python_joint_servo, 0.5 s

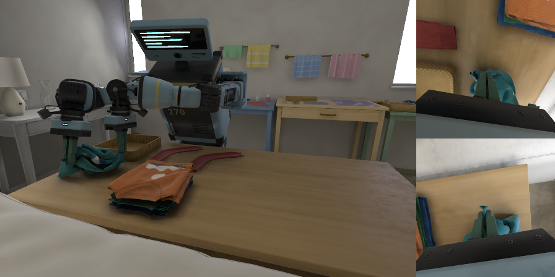R joints 117 18 -71 62 65 -89 35, 710 -148 92, 28 1 -96, 9 -100 2, 6. L joints 122 -1 -82 70 81 -95 -24, 563 -59 90, 9 0 -100, 99 -7 9, 2. Torso joints 297. Base. Camera 1242 486 354, -92 -30 -27, -31 95 0
right.servo_j([2.034, 0.311, -1.233, 1.079, 1.138, -1.552, 0.611])
right.gripper.move(0.006)
left.servo_j([2.131, -0.012, -1.438, 1.225, 1.407, -1.656, -0.422])
left.gripper.move(0.002)
torso.move(0.297)
base.move(0.000, 0.000, 0.000)

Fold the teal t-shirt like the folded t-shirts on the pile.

right.servo_j([2.091, 0.427, -1.238, 1.304, 1.150, -1.596, 0.567])
right.gripper.move(0.005)
left.servo_j([2.224, 0.033, -1.429, 1.341, 1.377, -1.664, -0.341])
torso.move(0.299)
